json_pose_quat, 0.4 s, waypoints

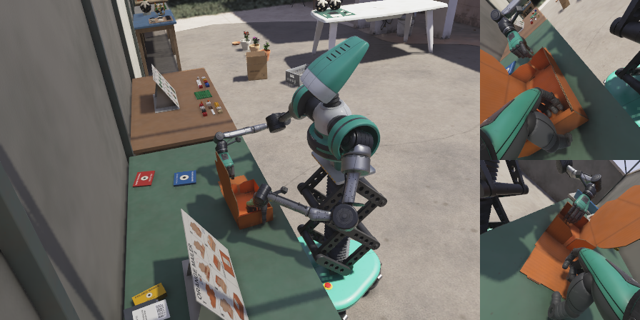R 465 -266 18, -1 14 -99, -4 99 14, 30, tips 16 16 107, 16 78 108, 6 44 74, -10 40 66, -21 39 60. L 407 93 20, -2 6 -100, -8 99 7, 47, tips 15 -16 125, 21 -78 126, 4 -78 126, -13 -78 121, -28 -80 109. Base. Camera 722 1332 1122, -16 -83 -53, -97 24 -8
{"right": {"position": [0.465, -0.266, 0.018], "rotation": [0.003, 0.018, -0.997, -0.071], "gripper": 0.030, "thumb": [0.016, 0.016, 0.107], "index": [0.016, 0.078, 0.108], "middle": [0.006, 0.044, 0.074], "ring": [-0.010, 0.040, 0.066], "little": [-0.021, 0.039, 0.060]}, "left": {"position": [0.407, 0.093, 0.020], "rotation": [0.008, 0.040, -0.999, -0.033], "gripper": 0.047, "thumb": [0.015, -0.016, 0.125], "index": [0.021, -0.078, 0.126], "middle": [0.004, -0.078, 0.126], "ring": [-0.013, -0.078, 0.121], "little": [-0.028, -0.080, 0.109]}, "base": [0.000, 0.000, 0.000]}

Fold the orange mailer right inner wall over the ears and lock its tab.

{"right": {"position": [0.466, -0.253, -0.004], "rotation": [0.000, 0.017, -0.997, -0.069], "thumb": [0.016, 0.015, 0.107], "middle": [0.007, 0.044, 0.074], "little": [-0.021, 0.038, 0.060]}, "left": {"position": [0.404, 0.097, 0.004], "rotation": [0.021, 0.040, -0.998, -0.050], "gripper": 0.052, "index": [0.022, -0.082, 0.126], "middle": [0.004, -0.085, 0.129]}}
